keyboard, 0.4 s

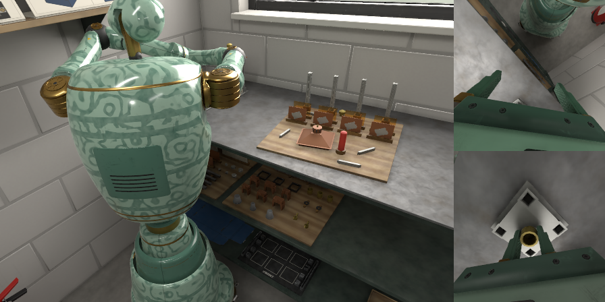R -200 589 1375, 0 100 0, -31 0 95, 31. L -202 508 1131, 1 100 0, -100 1 1, 110. Base. Camera 1497, -3 54 84, 100 6 0

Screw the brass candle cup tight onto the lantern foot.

R> d1 r1 s1 q33 z11
